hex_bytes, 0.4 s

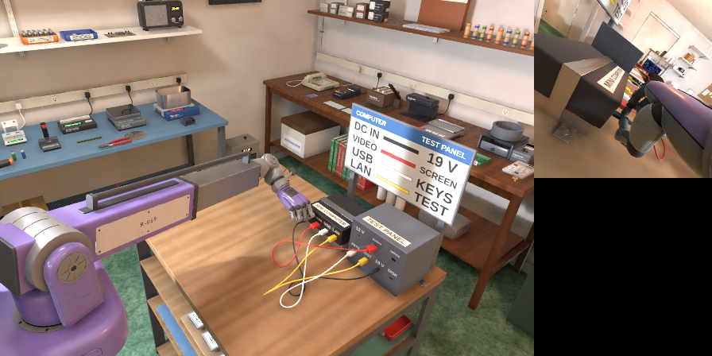R 144 780 1044, 28 94 -21, 56 -34 -76, 0, tips 16 38 105, 20 55 103, 7 32 70, -8 29 63, -17 31 56. Base. Camera 825, 1 50 86, 100 -2 0

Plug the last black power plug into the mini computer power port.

8497F680A800800800FFF800800800800800800800800800800800800800800800800800800
